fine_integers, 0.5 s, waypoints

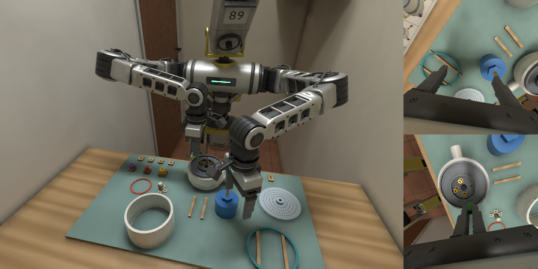R 347 -50 151, 0 -1 -100, 100 -1 0, 8. L 523 101 142, 0 0 -100, -87 -48 0, 92. Base. Camera 915 73 583, -83 -15 -53, -19 98 1
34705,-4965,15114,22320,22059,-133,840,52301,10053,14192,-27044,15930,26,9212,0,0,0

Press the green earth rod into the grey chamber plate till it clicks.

35694,-1956,12125,22330,22023,-52,50,52250,10002,14212,-26991,15965,10,9212,-5,-3,-2
